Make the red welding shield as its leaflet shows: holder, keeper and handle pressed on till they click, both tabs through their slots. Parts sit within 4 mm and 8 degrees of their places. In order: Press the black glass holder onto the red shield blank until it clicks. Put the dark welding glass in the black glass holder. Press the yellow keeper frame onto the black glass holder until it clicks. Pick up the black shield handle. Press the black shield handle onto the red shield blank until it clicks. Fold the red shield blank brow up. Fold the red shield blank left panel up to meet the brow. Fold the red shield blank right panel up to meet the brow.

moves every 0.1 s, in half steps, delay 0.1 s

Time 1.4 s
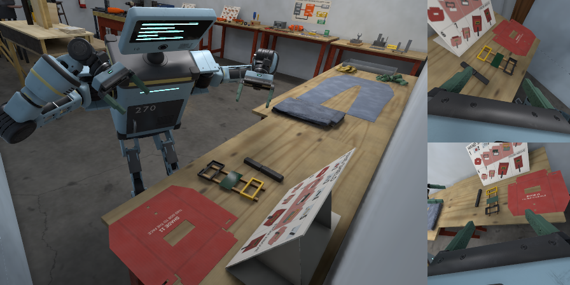C531 R444583444576561480457525413110e353600424 L546596489477567429404497528110e570595595

hold
R500494500 L500494500
R499480503e504486501 L498478501e501492496
R499462503e505470502 L499460503e501478496
R500448500497500499500e504458505 L500450500497500499500e501472491
R500446500e506454504 L500446500e505476483
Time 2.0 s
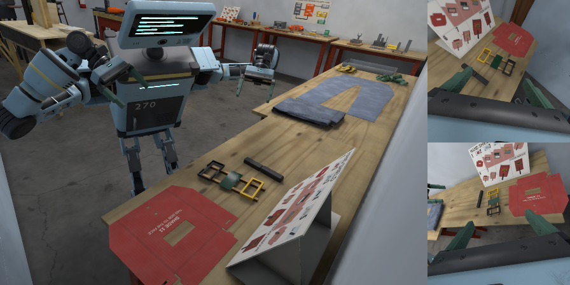C531 R444575444577561480458524413110e354594425 L546588489478566428404497528110e570591594

R500448500e506454504 L500448500e505480477
R500454500e502458506 L500452500e502476482
R500464500e497466510 L501464497e499474490
R501480497503500501500e490476512 L501480497503500501500e496472501
R501498497e493492509 L501498497e497486503
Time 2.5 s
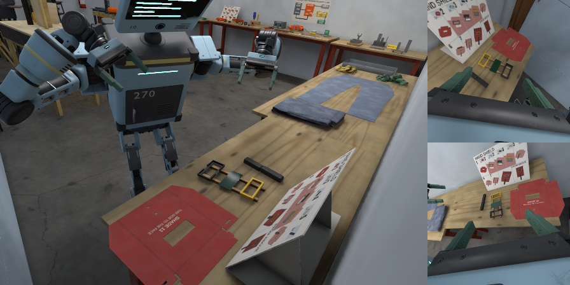C531 R444564444577561480458524413110e354584427 L546577489477566429404497528110e570584590

Le499502498
hold
hold
hold
hold
L500500500e498480511
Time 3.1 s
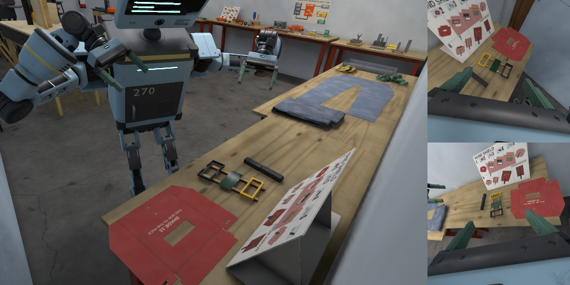C531 R444565444576561480457525413110e354584427 L546577489477567429404497528110e570584590

Le497470520
Le495468523
Le496474518
Le497476514
hold
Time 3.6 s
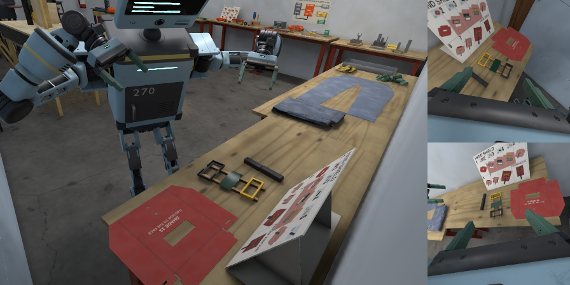C531 R444565444576561480457525413110e354584427 L546577489477567429404497528110e569577595

Le499488504
Le499486504
L500498500500500500500
Le499490504
hold
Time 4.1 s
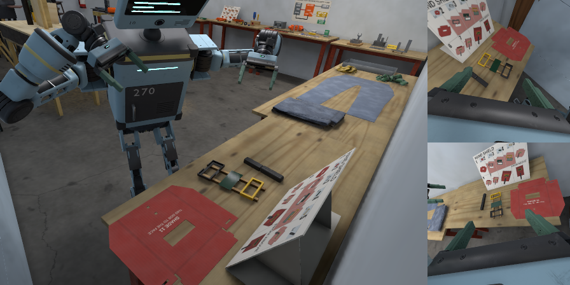C531 R444565444576561480457525413110e353584427 L546577489477567429404496528110e569574596

Re497500499 Le496488508
hold
hold
Re500498500 L499498503e498488505
Le497490503
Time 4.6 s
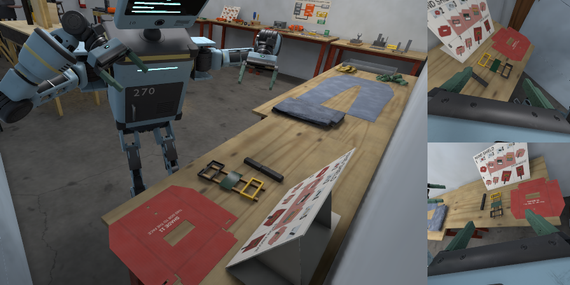C531 R444565444576561480457525413110e353584427 L546577489477567429404496528110e568572597

hold
Re502500499 Le499492503
hold
hold
Le498490501
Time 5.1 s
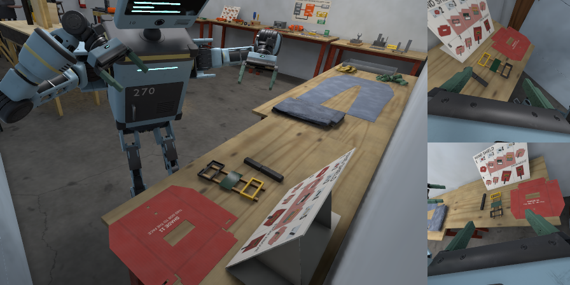C531 R444565444576561480457525413110e353584427 L546577489477567429404496528110e568571598

Le498490501
Le498490501
Le498490501
Le498490501
Re502500499 L502500499e495478508
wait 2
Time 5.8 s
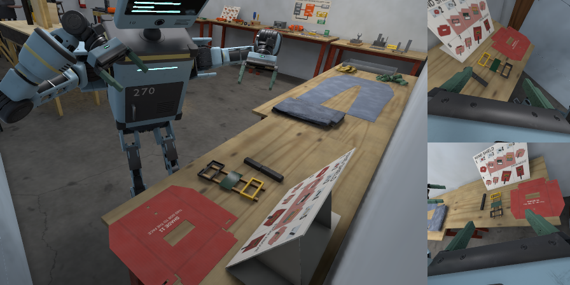C531 R444565444576561480457525413110e354584427 L546577489477567429404496528110e567569599

hold
L501500502
L501502502502500499500
hold
B507500499
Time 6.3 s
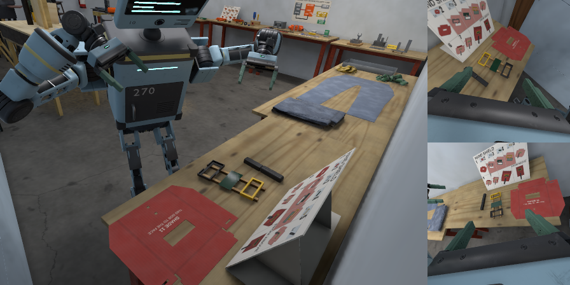C531 R444565444576561480457525413110e354584427 L546577489477567429404496528110e567568599

B519499498
R504502494 B533499496
B545499495
B554498493
B559498493
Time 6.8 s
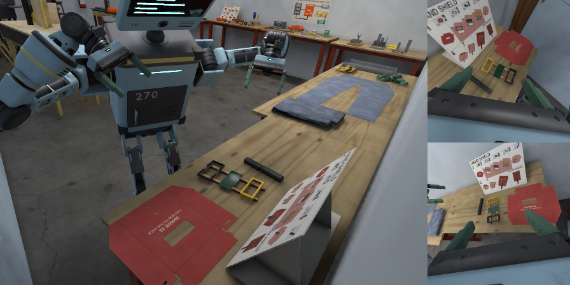C531 R451565427576561479456525414110e361584411 L554577470476567430404496529110e577568580

B559498493
B557498493
B551498494
B541499495
B528499496
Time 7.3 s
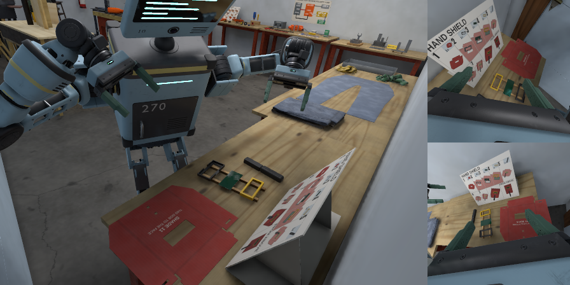C531 R462565400575562477454525415110e371584387 L566578440474567431405496532110e591568551

B514499498
hold
hold
hold
hold
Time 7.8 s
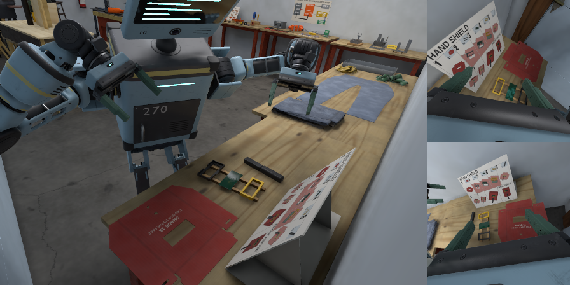C531 R463565398576561477454525415110e372584384 L566577438474567430405496532110e592568547

hold
hold
hold
hold
hold
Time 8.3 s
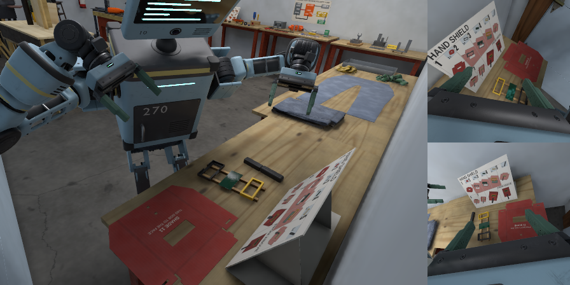C531 R463565397575561477454525415110e372584384 L567577438474567430405496532110e592568547

R515504501500494500500
R534508500497486499496
R556514501496478499500
R573518503496472499496
R580524510495468498500
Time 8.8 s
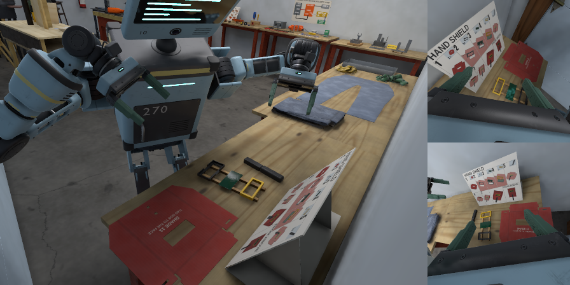C531 R474567398578561487468523408102e381588382 L567577438474567430405496532110e592568547

R579532514495466498497
R574540522493466498500
R568546531493466498497
R563552539494464496500
R556558544494464496497
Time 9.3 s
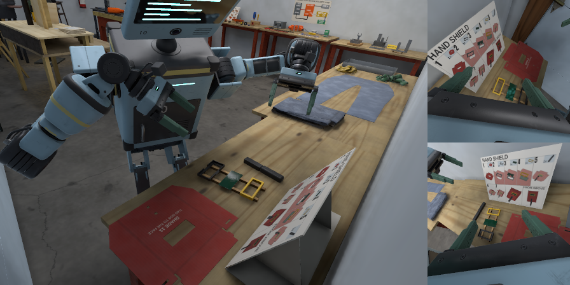C531 R494579404580559510500517401096e396598381 L567577438474567430405496532110e592568547

R546562551495466498500
R537564557495466498497
R528564560493466498500
R520564563493466498497
R513564565495464498500
